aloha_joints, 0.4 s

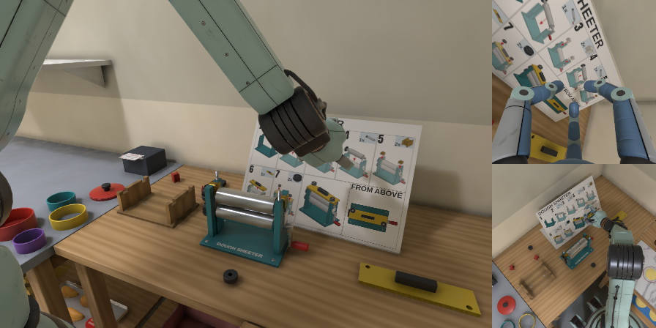R joints 50 20 118 -64 -45 100, 471 -358 231, 88 -13 -46, 10 -89 45, 38, tips 0 -27 146, 23 13 146, -24 14 146. Torso joints 243. Base. Camera -133 -422 448, 84 37 -39, 40 -92 -2
[0.877, 0.349, 2.064, -1.109, -0.792, 1.745, 0.27, 0.000, -0.027, 0.146, 0.023, 0.013, 0.146, -0.024, 0.014, 0.146, 0.243, 0.000, 0.000, 0.000]

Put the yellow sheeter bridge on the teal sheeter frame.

[0.843, 0.334, 2.079, -0.994, -0.647, 1.516, 0.27, 0.000, -0.027, 0.146, 0.024, 0.014, 0.146, -0.024, 0.014, 0.146, 0.243, 0.000, 0.000, 0.000]
